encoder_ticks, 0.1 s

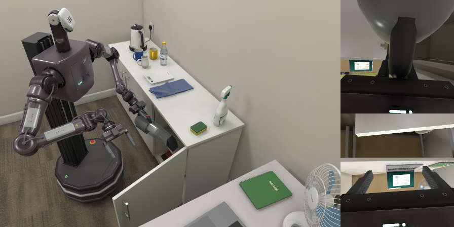R joints 13 60 -38 131 11 -86 72, 508 -290 876, 71 -41 -58, 50 87 0, 110. L joints -12 60 -49 109 27 -5 41, 435 206 675, 84 -36 -41, 40 92 2, 25. Torso joints 627. Camera 952 -1011 1802, -21 74 -64, 96 29 2
2201,2728,1617,3536,2170,1066,2868,110,1908,2735,1491,3288,2351,1988,2517,25,627

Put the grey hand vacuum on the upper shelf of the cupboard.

2201,2730,1616,3536,2170,1067,2871,110,1906,2615,1478,3196,2407,1985,2478,0,627
